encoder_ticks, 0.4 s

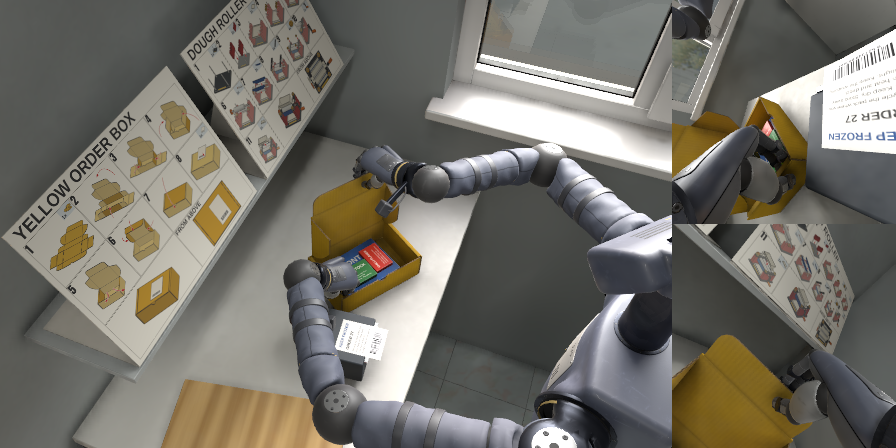R joints 80 34 -71 103 21 -88 67, 669 -163 257, 45 -17 -88, 87 -14 47, 1, tips 15 36 125, 21 53 126, 4 51 125, -13 49 122, -28 52 110. L joints 78 20 -86 63 115 -60 -93, 616 5 58, 31 -16 -94, 46 89 0, 4, tips 15 -35 124, 24 -54 126, 4 -53 124, -13 -51 122, -28 -51 110. Torso joints 696. Base. Camera 117 689 1286, 38 -53 -76, -81 -59 0
2957,2439,1242,3215,2287,1050,2809,1,15,36,125,21,53,126,4,51,125,-13,49,122,-28,52,110,2931,2274,1068,2764,3360,1364,994,4,15,-35,124,24,-54,126,4,-53,124,-13,-51,122,-28,-51,110,696,0,0,2048

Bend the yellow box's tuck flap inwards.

2919,2455,1187,3301,2102,1034,2880,0,19,69,108,20,36,117,5,42,120,-11,44,120,-27,48,109,2924,2268,1065,2751,3360,1360,986,0,19,-66,109,20,-35,118,5,-46,121,-12,-46,120,-28,-50,110,695,0,0,2048
